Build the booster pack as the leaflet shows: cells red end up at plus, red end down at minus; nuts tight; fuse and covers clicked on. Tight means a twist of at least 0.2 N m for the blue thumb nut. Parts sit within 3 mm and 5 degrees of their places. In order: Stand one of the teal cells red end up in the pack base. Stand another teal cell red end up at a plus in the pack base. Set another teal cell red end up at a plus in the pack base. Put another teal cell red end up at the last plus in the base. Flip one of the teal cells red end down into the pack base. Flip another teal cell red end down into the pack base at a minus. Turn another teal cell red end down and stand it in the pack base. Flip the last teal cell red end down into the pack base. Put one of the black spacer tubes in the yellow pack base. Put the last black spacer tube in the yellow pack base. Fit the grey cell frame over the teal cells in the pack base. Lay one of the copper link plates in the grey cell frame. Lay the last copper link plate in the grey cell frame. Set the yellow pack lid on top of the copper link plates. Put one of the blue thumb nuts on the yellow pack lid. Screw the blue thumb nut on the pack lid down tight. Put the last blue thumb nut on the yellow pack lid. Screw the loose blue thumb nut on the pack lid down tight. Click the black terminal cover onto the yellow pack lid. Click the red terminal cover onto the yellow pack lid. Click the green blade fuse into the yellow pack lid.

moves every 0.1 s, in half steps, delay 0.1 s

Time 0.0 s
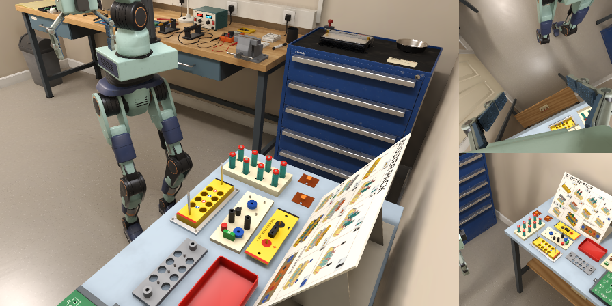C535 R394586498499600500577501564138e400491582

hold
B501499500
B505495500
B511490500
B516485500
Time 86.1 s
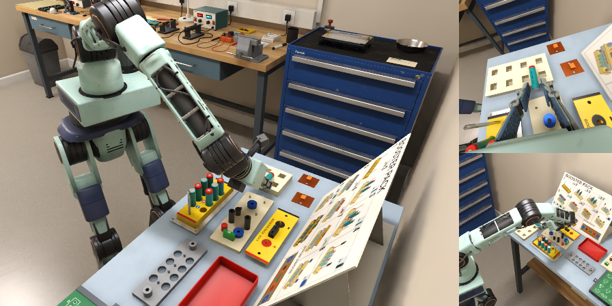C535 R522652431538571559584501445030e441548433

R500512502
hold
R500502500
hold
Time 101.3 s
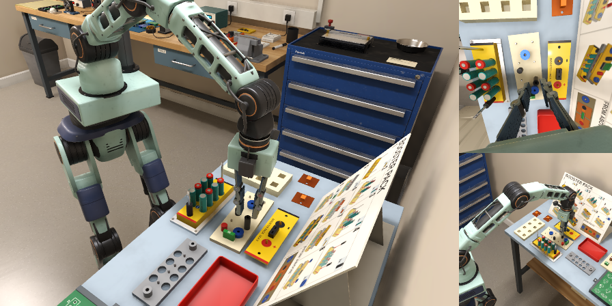C535 R512643396499600500594501466025e453535449

hold
hold
R498508500
R498518500
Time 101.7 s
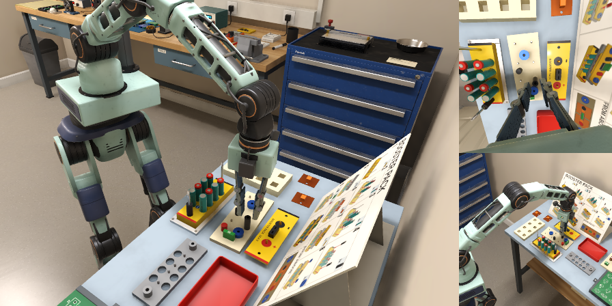C535 R512643396499600500594500466025e453535449

R500528500
R502532500498502500500
R500528500
R500520502500500500500
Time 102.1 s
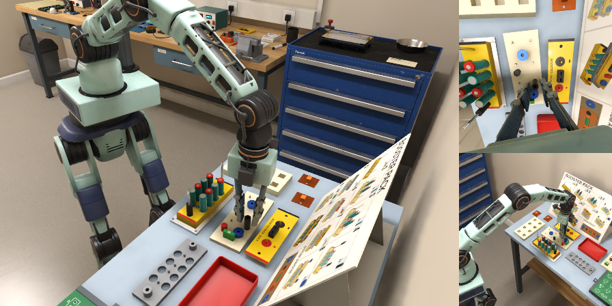C535 R512649397499600499594500465025e454538448

R500510500
hold
hold
R500500500500500500482
hold
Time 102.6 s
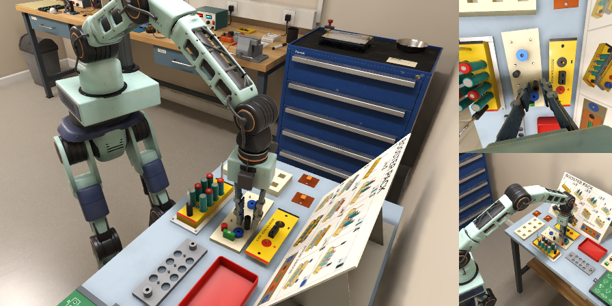C535 R512651397499600499594500466025e455538448

hold
hold
hold
hold
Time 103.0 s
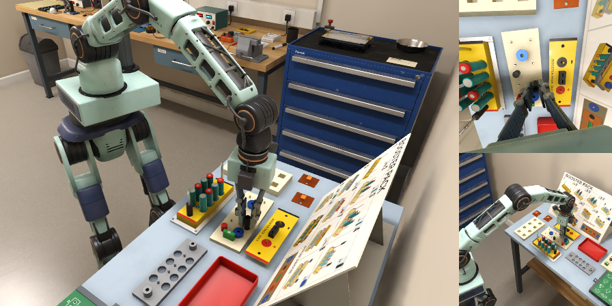C535 R512651397499600499594500466014e455539448

hold
hold
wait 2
R500484502
R497468505
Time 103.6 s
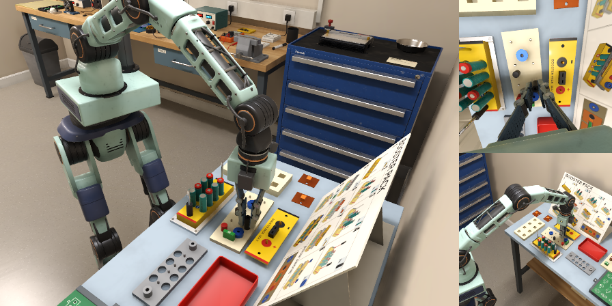C535 R512650397499600499594500466014e454538448

R487450526e478454516
R478442549500498500500e470434528
R468436567e465422542
R463438580502498502500
